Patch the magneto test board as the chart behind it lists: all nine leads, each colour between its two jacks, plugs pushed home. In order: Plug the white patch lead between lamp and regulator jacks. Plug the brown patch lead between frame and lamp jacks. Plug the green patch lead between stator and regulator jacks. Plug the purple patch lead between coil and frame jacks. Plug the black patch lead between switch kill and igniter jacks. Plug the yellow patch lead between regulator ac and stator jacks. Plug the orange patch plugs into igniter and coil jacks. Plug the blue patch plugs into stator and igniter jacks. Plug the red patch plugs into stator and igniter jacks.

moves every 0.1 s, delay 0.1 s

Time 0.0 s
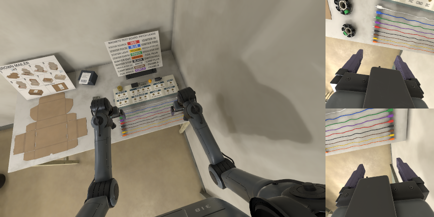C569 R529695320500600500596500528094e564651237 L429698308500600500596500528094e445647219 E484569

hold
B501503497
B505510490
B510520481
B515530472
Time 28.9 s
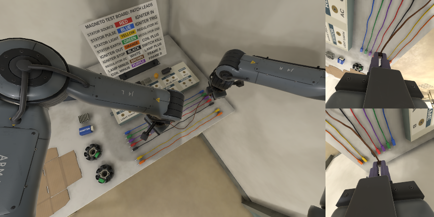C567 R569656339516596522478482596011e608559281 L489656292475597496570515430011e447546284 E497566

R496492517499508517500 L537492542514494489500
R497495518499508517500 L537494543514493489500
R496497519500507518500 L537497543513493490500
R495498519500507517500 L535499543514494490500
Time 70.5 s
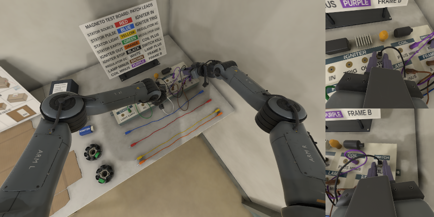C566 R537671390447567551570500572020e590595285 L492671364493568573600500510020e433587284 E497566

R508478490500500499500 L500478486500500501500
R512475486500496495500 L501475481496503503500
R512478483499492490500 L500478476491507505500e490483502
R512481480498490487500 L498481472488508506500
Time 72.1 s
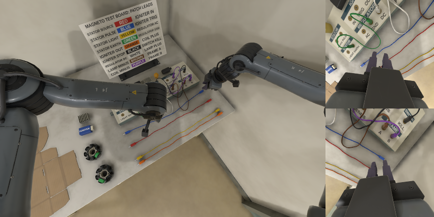C567 R560656350488596526514476596020e614567278 L486656306488596524587522456020e429558286 E497566

R515511472498489484500 L493511458486510507500e519488499
R514512473497489485500 L493511459486510507500e514501501
R514513475497489485500 L493512461486510507500e518502501
R513514478498489485500 L494514465486510508500e523500501
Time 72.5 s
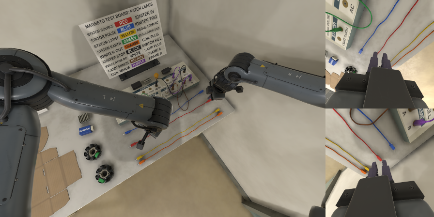C567 R567661338506597522492478597015e614565278 L483661288480598506577519439015e436553286 E497566

R512515478498489485500 L494514468486510507500e521505501
R511514480498490485500 L494515470486509507500e520512501
R509515484498490484500 L494515474487509507500
R508516487498489484500 L495515478487510507500
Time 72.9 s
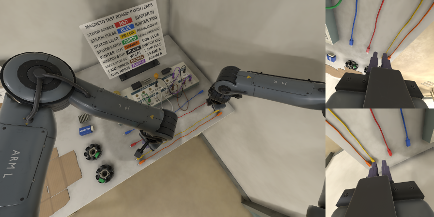C567 R572668328525594522471485595015e610566281 L480668273469594490565513425015e446556286 E497566

R507516489498489485500 L495515482487510507500
R506516492498491486500 L497516487488508506500
R504515496499492489500 L498515492490507505500
R502509498499495494500 L499509496494505503500
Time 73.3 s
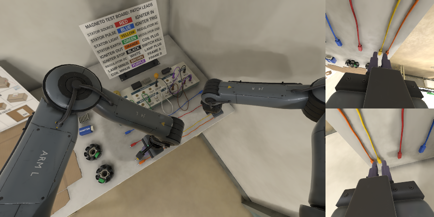C567 R576674323542587525455497589015e600570286 L479674265457587477553503415015e455563286 E497566

hold
R500500500500500499500
L499500501
hold
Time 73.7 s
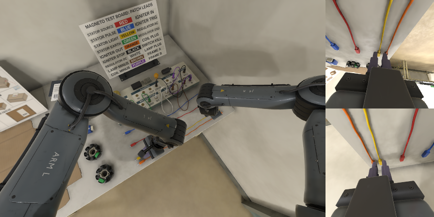C567 R576677323546585526450500587015e597572287 L478677264454585474549500413015e458566286 E497566

hold
hold
hold
R501500501 L500500500
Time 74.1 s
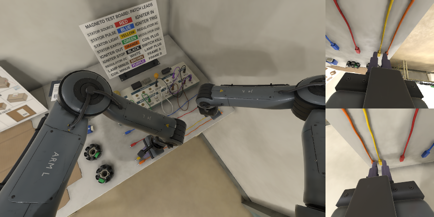C567 R576677323546585526450500587015e597572287 L478677264454585474549500413015e458566286 E497566

hold
hold
hold
R506500504502500496500 L493501496497499505500
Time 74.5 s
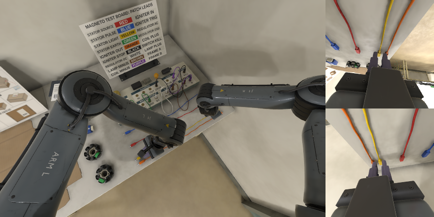C567 R577677323546585526451500587015e597572287 L478677264454585474549500413015e458566286 E497566

R513502508505501492500 L486502493495499509500
R515505509506501490500 L486505492495499510500
R512507507505500491500 L488508493495499509500
R507510504503500494500 L492511495497499506500
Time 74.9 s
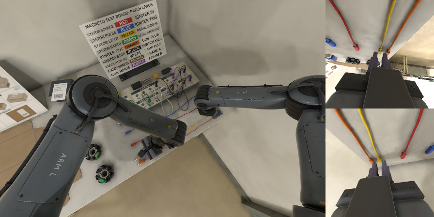C567 R581678326555578530451500587015e593574289 L474678262446578469550500413015e461570285 E497566

R504513502 L497512498
R501508501 L499508499
hold
hold
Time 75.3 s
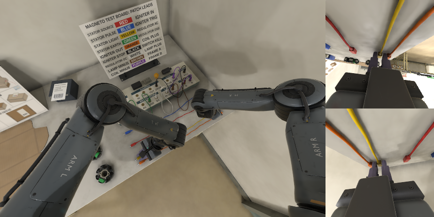C567 R583682327559574532451500587015e590578289 L472682260442574466551501414015e464575284 E497566

R500500500500500500485 L500500500500500500485
hold
hold
hold
hold
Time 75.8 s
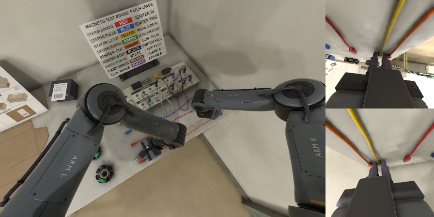C567 R583682327559574532451500587011e590578289 L472682260442574466551501414015e464575284 E497566

hold
hold
hold
R496488499500501502500e504490500 L502488502501499498500
R491476498500502506500e505475500 L503476505504498496500
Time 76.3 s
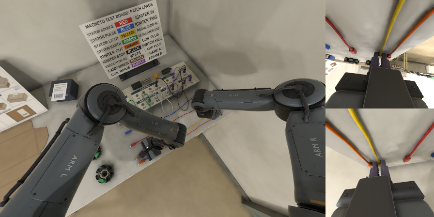C567 R583682327558574532452500587011e590578289 L472682260442574466551501414011e464575284 E497566

R484470499499504511500e509465499 L503470510508496494500e480464505
R479470498497506514500e514467495 L502470512511494492500e476455503
R472472497497506516500e512469494 L499471513513494490500e468456501
R466474497498506517500e509473494 L496474514514494490500e461464500
